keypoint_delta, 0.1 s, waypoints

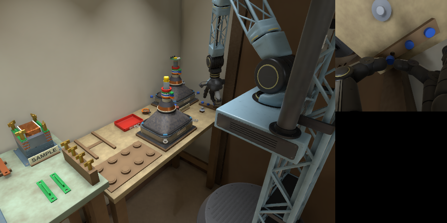R 301 611 1235, 9 100 1, -17 0 99, 11, tips 0 -20 159, 30 108 170, 0 14 160, -30 109 169. Camera 646, 0 48 88, 100 1 0

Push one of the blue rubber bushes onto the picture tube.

R495476479499500512499500490t500507496i500494504m500488494r500492505
